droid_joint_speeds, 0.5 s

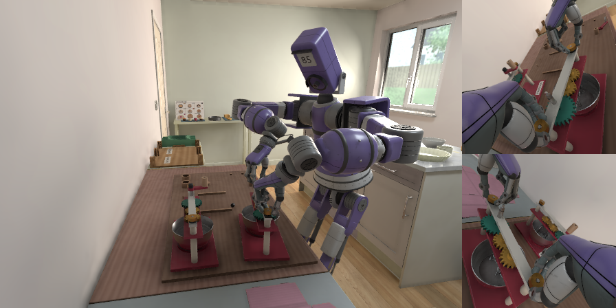R joints 112 13 -98 111 54 -80 91, 445 88 177, -1 1 -100, 98 21 -1, 19, tips 14 30 124, 24 64 125, 6 64 125, -10 42 56. L joints 103 61 -86 77 118 -66 -57, 532 302 177, 0 0 -100, -41 91 1, 18, tips 16 -31 124, 24 -63 126, 7 -65 125, -11 -42 56. Torso joints 487. Base. Camera 913 870 542, -40 -88 -28, -91 41 0

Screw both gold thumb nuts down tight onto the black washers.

[-0.02, -0.18, 0.01, -0.14, 0.08, -0.34, 0.45, 0.96, 0.001, -0.002, 0.000, 0.000, 0.000, 0.000, 0.000, 0.000, 0.000, 0.000, 0.000, 0.000, -0.01, -0.21, 0.05, -0.35, 0.10, -0.40, -0.57, 0.97, -0.002, 0.003, 0.002, 0.000, 0.000, 0.000, 0.000, 0.000, 0.000, 0.000, 0.000, 0.000, 0.001, 0.000, 0.000, 0.000]
